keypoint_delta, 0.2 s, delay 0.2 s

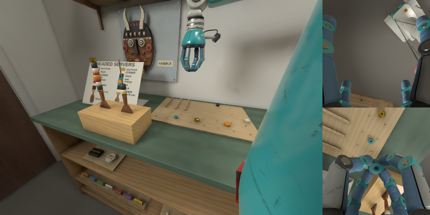R 121 47 466, 1 100 -1, -64 0 -77, 17, tips 0 -16 123, 16 0 123, 0 14 123, -15 0 123. L -390 -172 37, 0 100 0, 66 0 75, 126, tips 0 73 123, 73 0 123, 0 -73 123, -73 0 123. Base. Head -49 26. Camera 1102, 0 44 90, 100 0 0

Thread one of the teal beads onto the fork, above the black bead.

R425460481479500494520499507t500506497i491500496m500490495r507500497 L500500500 B500500500
